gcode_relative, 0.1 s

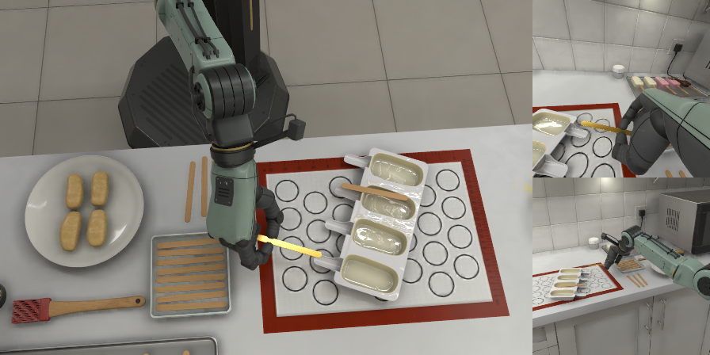R 396 641 39, -13 45 -88, 96 29 1, 0, tips 22 43 128, 25 67 130, 8 55 76, -14 52 67. Camera 568 782 865, -29 -25 -93, -66 75 0

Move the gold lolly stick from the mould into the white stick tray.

G91 G1 X0.0 Y0.1 Z1.0 A0.0 B0.0 C0.0 S0.5
